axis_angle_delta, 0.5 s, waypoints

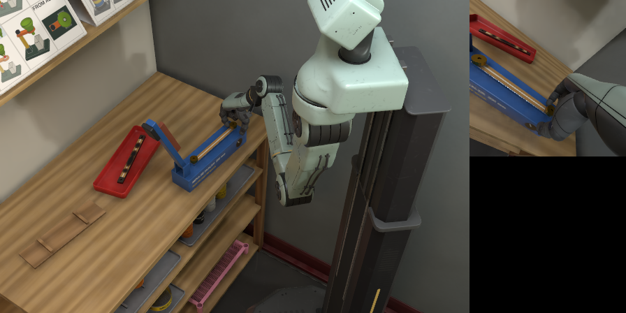R 221 -515 90, 0 1 -100, 71 -70 -1, 27, tips 20 25 148, 20 89 150, 8 52 90, -13 49 79. Base. Camera 406 981 1531, -8 -68 -73, -99 12 0

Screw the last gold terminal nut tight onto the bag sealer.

position: -0.7 -1.3 0.0; rotation: -0.87 -0.49 0.11 0.6; gripper: 2.8; thumb: -0.1 0.0 0.1; index: -0.1 -0.2 0.0; middle: 0.1 0.0 -0.1; ring: 0.0 -0.1 -0.1
base: 0.0 0.0 -0.1
